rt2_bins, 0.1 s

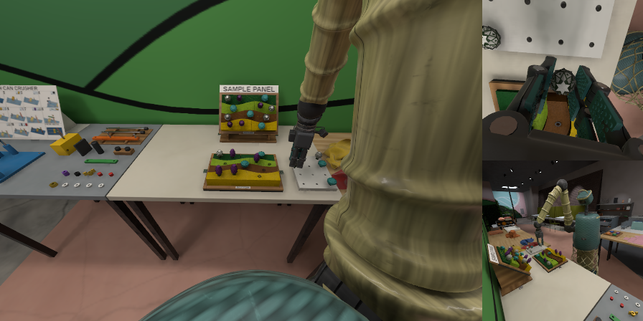R 458 -472 106, -1 -1 -100, -75 66 1, 29. Base. Head -28 41. Camera 125 -41 535, 67 -35 -66, -47 -88 0

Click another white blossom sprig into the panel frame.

0 145 140 128 128 128 128 214 128 128 128 128 128
